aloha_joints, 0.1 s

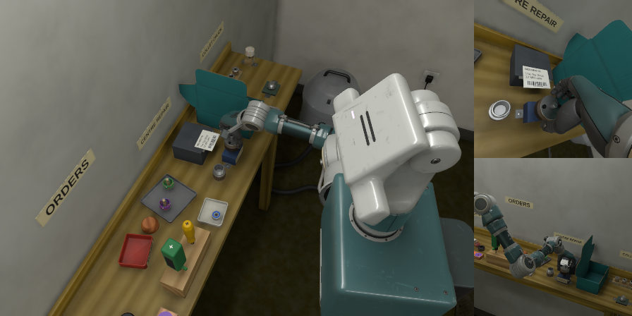R joints -25 38 29 98 23 -58 35, 350 -556 108, -1 -1 -100, 70 -71 0, 61, tips 15 9 125, 21 85 126, 4 86 125, -13 87 122, -27 89 109. Torso joints 915. Base. Camera 221 311 1185, 8 -59 -81, -99 -12 0
[-0.442, 0.663, 0.498, 1.713, 0.403, -1.008, 0.603, 0.63, 0.015, 0.009, 0.125, 0.021, 0.085, 0.126, 0.004, 0.086, 0.125, -0.013, 0.087, 0.122, -0.027, 0.089, 0.109, 0.915, 0.000, 0.000, 0.000]

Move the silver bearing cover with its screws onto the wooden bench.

[-0.439, 0.655, 0.490, 1.698, 0.395, -0.989, 0.600, 0.67, 0.015, 0.007, 0.125, 0.021, 0.086, 0.126, 0.004, 0.086, 0.126, -0.013, 0.087, 0.122, -0.027, 0.089, 0.109, 0.915, 0.000, 0.000, 0.000]
